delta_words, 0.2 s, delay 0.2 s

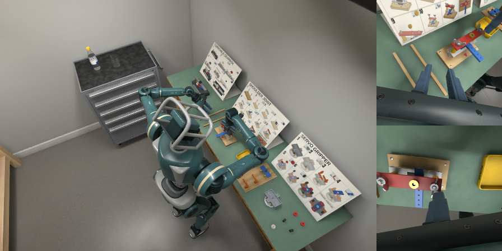R 194 1303 894, -1 100 -1, 70 0 -71, 0. L 72 1280 1086, 66 70 -25, -35 0 -94, 30. Base. Camera 1427, -5 80 60, 100 6 0

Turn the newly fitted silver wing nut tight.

R right 1 away 36 ccw 14 tipleft 1 L right 0 B500500500
